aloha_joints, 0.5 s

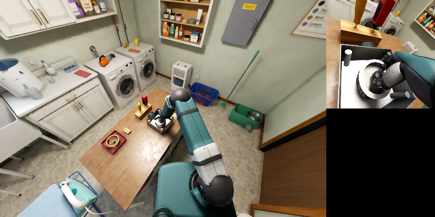R joints -22 64 96 -13 13, 592 239 76, -10 11 -99, 98 20 -8, 12, tips 14 27 124, 15 65 125, 7 43 65. Torso joints 869. Base. Camera 16 178 955, 63 4 -78, 6 -100 0
[-0.385, 1.114, 1.672, -0.224, 0.234, 0.12, 0.014, 0.027, 0.124, 0.015, 0.065, 0.125, 0.007, 0.043, 0.065, 0.869, 0.000, 0.000, 0.000]

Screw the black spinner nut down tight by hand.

[-0.356, 1.207, 1.834, -0.766, 1.042, 0.00, 0.016, 0.033, 0.123, 0.016, 0.059, 0.124, 0.007, 0.044, 0.063, 0.869, 0.000, 0.000, 0.000]
